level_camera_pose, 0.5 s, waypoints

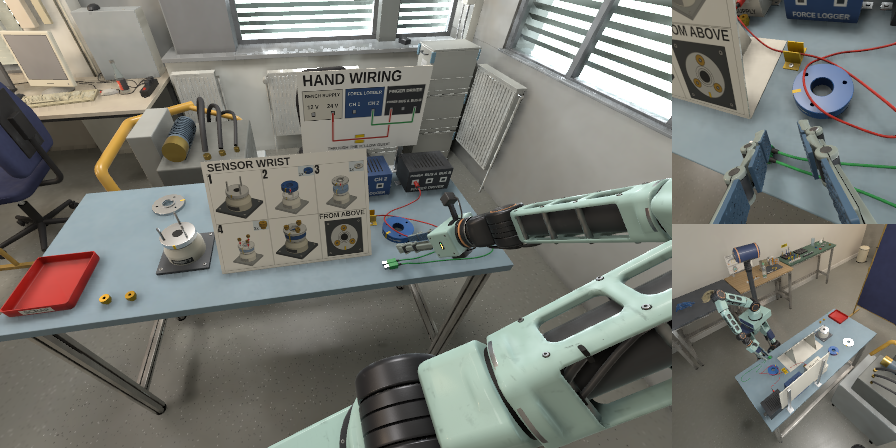R 197 589 522, -43 75 51, 76 0 65, 37. Base. Camera 666, 0 70 71, 100 0 0
R549647381457575551576500565037 B500500500

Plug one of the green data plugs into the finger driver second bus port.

R551648381441574532547500588037
